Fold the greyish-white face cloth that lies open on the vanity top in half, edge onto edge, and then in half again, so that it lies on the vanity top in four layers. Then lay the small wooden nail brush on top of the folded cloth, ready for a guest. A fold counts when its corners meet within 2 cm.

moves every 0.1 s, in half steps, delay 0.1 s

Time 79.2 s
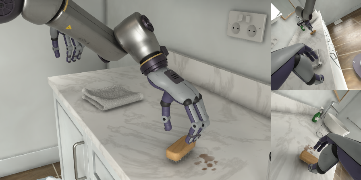C520 R526582394503600498578496438056t516516637i526587638m506588638r485588634 L438562491497600502420496560058t516486636i526411638m505410638r485411634

L527514506500456502500t500496500i500502500
L528514508500454500500t500501500i500500501m500501500
L529514505500454500500
L527512506500458500500
L525512504500462502500
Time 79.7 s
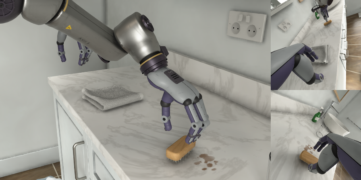C520 R526582394503600498578496438056t516516637i526587638m505588638r485588634 L446565493495600500403495524056t516484636i526412639m506412638r485411634

L521510505502466502500i500500499
L519510505502468500500
L519508503500470500500
L519508503500470500500
L517508503500470500500
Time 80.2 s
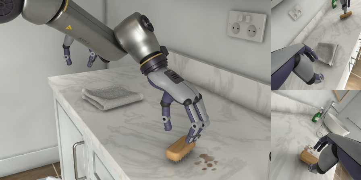C520 R526582394503600498578496438056t516516637i526587638m505588638r485588634 L451568494494600499400494494056t516485636i526412638m506412638r485411634

L517510503500470500500
L519510505500468500500
L521510505500466500500
L523510504500464502500
L525512504500460502500
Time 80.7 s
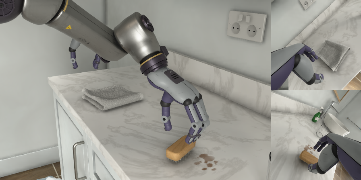C520 R526582394503600498578496438056t516516637i526587638m506588638r485588634 L456571495494600497407493464056t516485636i526412638m505412638r485411634

L525514506500454500500
L525520506500450500500
L527524506500452502500
L529530505500458502500
L529544505500466500500
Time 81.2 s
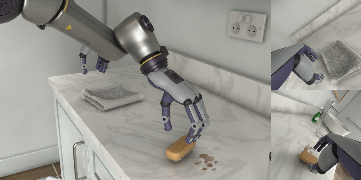C520 R526582394503600498578496438056t516516637i526587638m506588638r485588634 L464576496494600494430492429056t516485636i526412638m505412638r485411634

L528556508500474500500
L523554506500480502500
L517542503500486500500
L508522501
L500508500500498500500
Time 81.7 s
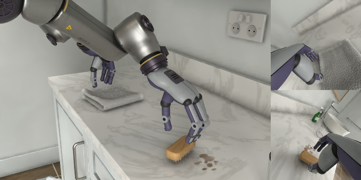C520 R526582394503600498578496438056t516516637i526587638m506588638r485588634 L469588497495600493443492419056t516485636i526412638m506412638r485411634

hold
hold
L499504504502500500500
L499510506
L499516504500498500500
